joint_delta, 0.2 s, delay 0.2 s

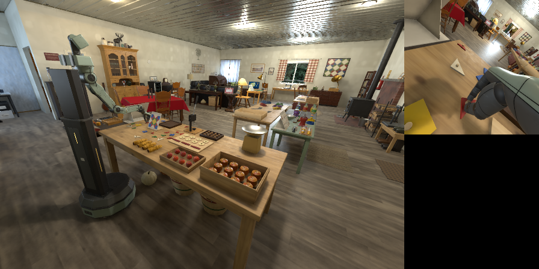R joints 12 26 64 -2 -53 4, 745 -124 56, 0 0 -100, 97 -25 0, 0, tips 20 42 149, 22 68 151, 8 53 80, -14 50 71. Torso joints 758. Base. Camera -1126 -1467 756, 89 24 -38, 27 -96 3

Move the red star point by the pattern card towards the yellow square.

R500503465499536502501t501506499i501494498m500500500r500500500 B500500500
